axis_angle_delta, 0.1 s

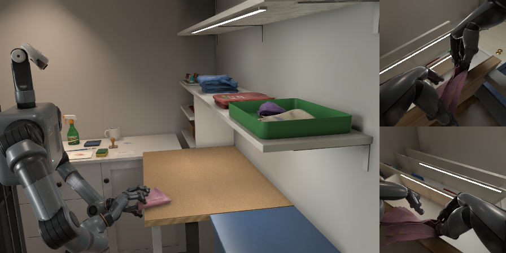R 426 6 859, 88 36 -31, 29 12 95, 5, tips 17 35 124, 24 56 125, 6 58 125, -14 58 121. L 438 96 810, 91 -26 -31, -30 10 -95, 96, tips 17 10 123, 29 -101 125, 6 -104 125, -18 -104 121. Base. Camera 398 -1322 1463, 18 96 -22, 98 -19 -4

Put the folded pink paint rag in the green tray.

right position: -0.1 0.0 -0.3; gripper: 0.0; thumb: 0.0 0.5 0.0; index: -0.1 -0.7 -0.1; middle: 0.0 -0.5 0.0; ring: 0.0 -0.5 0.0
left rotation: 0.12 -0.07 -0.99 0.1; thumb: 0.0 0.1 0.0; index: 0.0 -0.3 -0.1; middle: 0.0 0.0 0.0; ring: 0.0 0.0 0.0
